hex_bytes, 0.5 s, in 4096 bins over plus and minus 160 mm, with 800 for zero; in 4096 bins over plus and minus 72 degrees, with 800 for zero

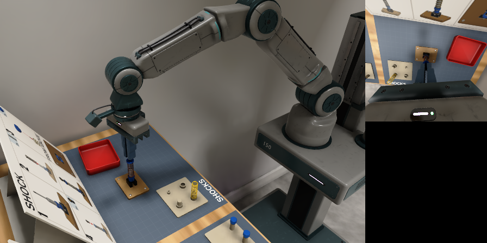R -118 547 638, 0 100 0, -73 0 68, 5. Base. Camera 1517, 2 57 82, 100 -4 0

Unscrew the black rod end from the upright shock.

7F58037FF8027FE1BDFFF800800800
